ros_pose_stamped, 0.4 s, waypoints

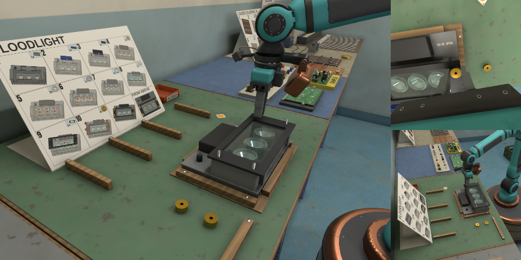R 480 326 95, 0 0 -100, 39 -92 0, 24. Camera 86 911 388, 66 -59 -47, -65 -76 4
pose: {position: {x: 0.4802, y: 0.3257, z: 0.0947}, orientation: {x: 0.980, y: 0.200, z: -0.001, w: 0.001}}
gripper: {position: 0.0240}

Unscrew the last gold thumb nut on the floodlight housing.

pose: {position: {x: 0.4804, y: 0.3261, z: 0.0942}, orientation: {x: 0.978, y: 0.208, z: 0.000, w: -0.001}}
gripper: {position: 0.0000}
